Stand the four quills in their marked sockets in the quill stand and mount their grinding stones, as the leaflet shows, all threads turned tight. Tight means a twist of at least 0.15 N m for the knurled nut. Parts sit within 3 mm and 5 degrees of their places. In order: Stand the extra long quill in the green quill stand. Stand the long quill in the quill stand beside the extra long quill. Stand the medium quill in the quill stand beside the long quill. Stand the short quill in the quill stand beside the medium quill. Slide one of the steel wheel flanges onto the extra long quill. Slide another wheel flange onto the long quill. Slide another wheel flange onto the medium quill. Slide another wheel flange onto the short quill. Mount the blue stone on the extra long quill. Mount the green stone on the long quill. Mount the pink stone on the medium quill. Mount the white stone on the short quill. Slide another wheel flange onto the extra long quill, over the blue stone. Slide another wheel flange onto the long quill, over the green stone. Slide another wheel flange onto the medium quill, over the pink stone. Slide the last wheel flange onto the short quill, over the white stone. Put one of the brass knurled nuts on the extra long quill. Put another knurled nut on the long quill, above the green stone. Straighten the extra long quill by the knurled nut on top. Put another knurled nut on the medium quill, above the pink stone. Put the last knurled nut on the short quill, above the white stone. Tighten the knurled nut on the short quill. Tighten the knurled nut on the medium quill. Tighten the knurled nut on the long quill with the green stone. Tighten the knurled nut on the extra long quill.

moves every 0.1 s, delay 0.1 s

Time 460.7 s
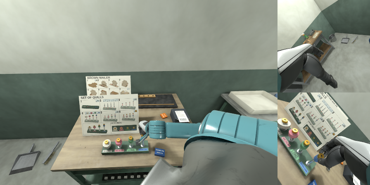C536 R506640336500600500488500599013t515533624i524562625m506560624e580599302 L365576198499600501597501475096t515512623i521394624m504394625e420511127 E454536

R498500498500515499500
Rt503514495i498491497m500495498
Rt503515495i498490497
hold
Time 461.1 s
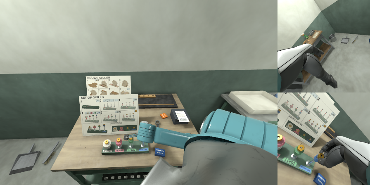C536 R506641336500600500511500599013t515533624i524562625m506560624e575603300 L365576198499600501597501475096t515512623i521394624m504394625e420511127 E454536

Rt503513496i498491497m500496498
R500499499500499500500t501505498i499496499m500498499
R500500500500497500500t500499500i500501500m500501500
R500500500500493500500t500499500
